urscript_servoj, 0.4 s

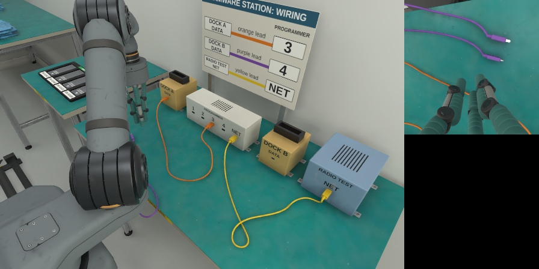R joints 1 -54 44 73 -26 83 -5, 472 322 92, -4 -12 -99, -58 81 -7, 18. Torso joints 700. Base. Camera 113 -318 611, 55 54 -64, 70 -71 0
servoj([0.0128, -0.9425, 0.7692, 1.2729, -0.4567, 1.4507, -0.0849])
rq_move(218)
set_torso([0.700])
set_base([0.000, 0.000, 0.0000])

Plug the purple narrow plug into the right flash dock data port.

servoj([-0.0475, -0.9265, 0.7927, 1.2355, -0.4629, 1.4775, -0.1148])
set_base([0.000, 0.000, 0.0001])
